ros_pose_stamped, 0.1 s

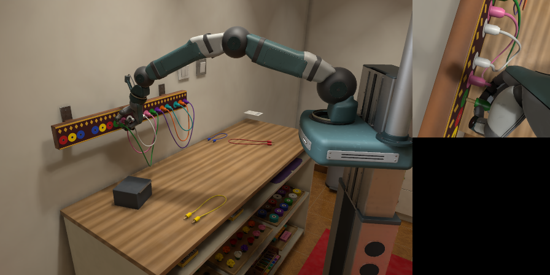R 828 -97 1102, 77 30 -57, -38 -50 -78, 3, tips 18 34 106, 18 59 108, 7 45 63. Base. Camera 343 984 1506, 12 -92 -37, -99 -13 0
pose: {position: {x: 0.8283, y: -0.0975, z: 1.1019}, orientation: {x: -0.803, y: 0.372, z: -0.320, w: 0.338}}
gripper: {position: 0.0029}
thumb: {thumb_x: 0.0176, thumb_y: 0.0337, thumb_z: 0.1057}
index: {index_x: 0.0182, index_y: 0.0585, index_z: 0.1078}
middle: {middle_x: 0.0065, middle_y: 0.0447, middle_z: 0.0633}
base: {forward: 0.0000, left: 0.0000, turn_left: 0.000}

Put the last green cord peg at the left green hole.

pose: {position: {x: 0.8313, y: -0.0995, z: 1.1014}, orientation: {x: -0.807, y: 0.368, z: -0.317, w: 0.337}}
gripper: {position: 0.0003}
thumb: {thumb_x: 0.0184, thumb_y: 0.0431, thumb_z: 0.1008}
index: {index_x: 0.0201, index_y: 0.0476, index_z: 0.1021}
middle: {middle_x: 0.0065, middle_y: 0.0442, middle_z: 0.0634}
